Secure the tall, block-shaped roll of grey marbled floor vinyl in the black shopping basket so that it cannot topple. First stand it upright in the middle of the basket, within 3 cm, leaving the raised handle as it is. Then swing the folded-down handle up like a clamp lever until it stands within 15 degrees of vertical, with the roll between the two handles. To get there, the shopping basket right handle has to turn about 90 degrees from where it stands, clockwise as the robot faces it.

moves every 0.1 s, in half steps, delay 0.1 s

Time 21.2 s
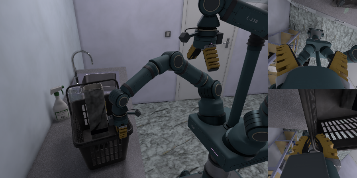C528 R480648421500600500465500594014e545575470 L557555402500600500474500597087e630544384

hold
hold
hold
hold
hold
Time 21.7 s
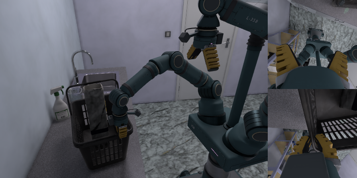C528 R480648421500600500465500594011e545575470 L557555402500600500474500597087e630544384

R502504498500500498497
hold
hold
R502482500
R500458502500500500500
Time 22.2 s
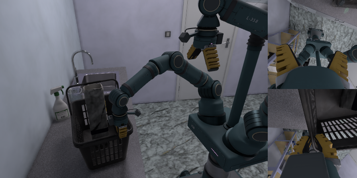C528 R480648421500600500465500594010e545575470 L557555402500600500474500597087e630544384

R497436506502500502500
R497430512504500502500
R494430517506500503500
R491432521508500503500
R489432527510500503500
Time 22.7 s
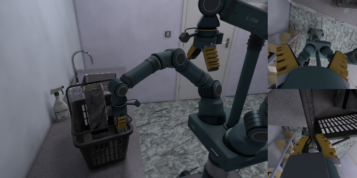C528 R480634424499600503465497594009e548572471 L557555402500600500474500597087e630544384

R488436531512500503500
R485440538515500506500
R485442542517500506500
R484448546519500508500
R482450550521500509500
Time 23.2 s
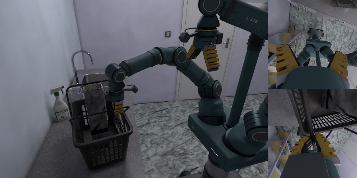C528 R476618433495599514465485593009e549570472 L557555401500600500474500597087e630544384

R479458556523500509500
R478466560525500509500
R476474564529500512500
R476478564529500512500
R479486556525500509500
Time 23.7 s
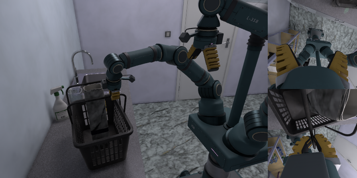C528 R471608447487593534467464588007e550569472 L557555401500600500474500597087e630544384

R482494544521500507500
R489500525
R495502507506500503500
hold
hold
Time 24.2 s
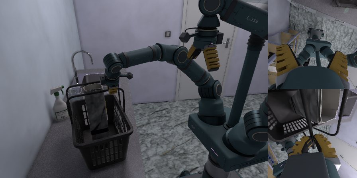C528 R467606456483587547470450581006e551569472 L557555402500600500474500597087e630544384

R500504500500498500540
R498504500500498500540
R498504500500500500540
R498504500500500500540
R498504500500500500540
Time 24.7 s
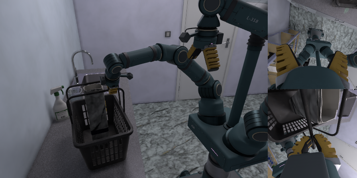C528 R467606456482586547470450581007e551569472 L557555402500600500474500597087e630544384

R500500500500500500522
hold
hold
R500496498
R505482491
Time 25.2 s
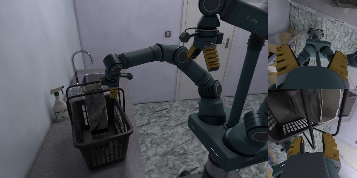C528 R467606456483586547470450581052e551569472 L557555402500600500474500597087e630544384

R514464484
R531446478
R543434479
R553430482
R556434487
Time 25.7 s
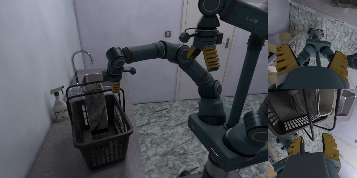C528 R473596452482586547470450581052e554566471 L557555401500600500474500597087e630544384

R547450492
R533462494
R517482496
R504494499
hold
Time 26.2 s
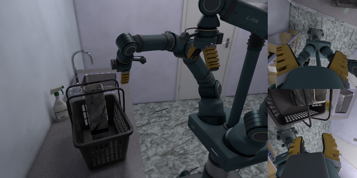C528 R483584450482587547470450581052e561560472 L557555401500600500474500597087e630544384

hold
hold
hold
hold
hold
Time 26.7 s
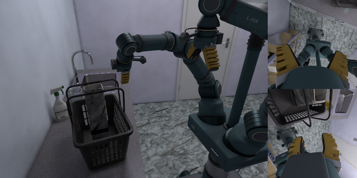C528 R483584450483586547470450581052e561560472 L557555401500600500474500597087e630544384

hold
hold
hold
hold
hold
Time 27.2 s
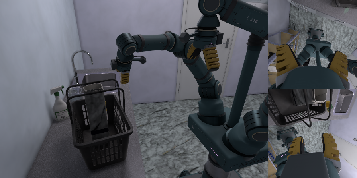C528 R483584450483586547470450581052e561560472 L557555402500600500474500597087e630544384

done
